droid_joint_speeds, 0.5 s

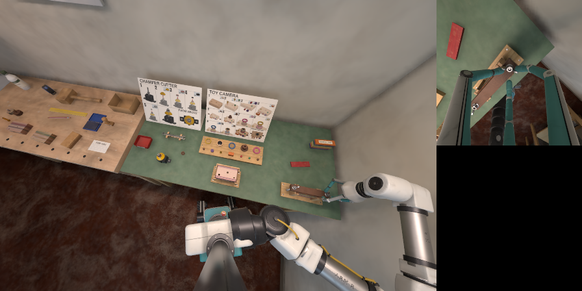R joints 80 142 -71 115 -75 93 -15, 115 -581 990, 0 1 -100, -99 16 0, 31, tips 0 -20 199, 22 10 200, -18 11 199. Torso joints 280. Base. Head -8 66. Camera 115 -16 1782, 41 -5 -91, -13 -99 0

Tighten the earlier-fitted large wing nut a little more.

[-0.17, 0.02, 0.00, -0.01, 0.08, -0.15, 1.19, 0.84, 0.000, -0.002, -0.001, -0.011, 0.002, -0.003, 0.000, 0.000, 0.000, 0.001, 0.000, 0.000, 0.000, 0.00, 0.00]
